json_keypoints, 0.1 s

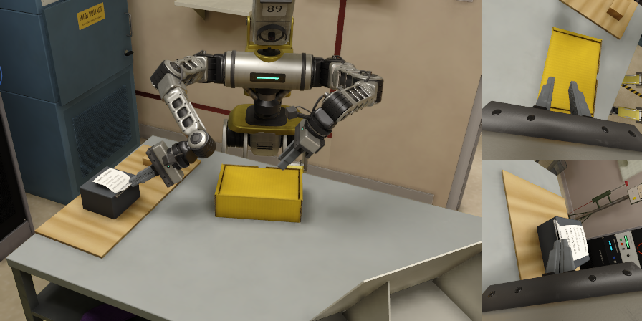R 617 -339 105, 19 -85 -48, -22 -52 83, 0. L 581 55 166, -2 -59 -81, -100 4 0, 26. Camera 1795 15 933, -84 -5 -54, -7 100 1
{"right": {"points": [593.6, -236.5, 162.5, 619.0, -333.8, 96.3, 614.5, -344.2, 112.9]}, "left": {"points": [583.8, 125.2, 263.3, 557.8, 55.6, 166.3, 604.1, 53.9, 166.2]}}

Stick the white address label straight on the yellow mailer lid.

{"right": {"points": [593.4, -238.2, 166.6, 619.1, -333.6, 97.8, 614.6, -344.4, 114.0]}, "left": {"points": [584.9, 124.9, 263.0, 558.9, 55.3, 165.9, 605.1, 53.6, 165.8]}}
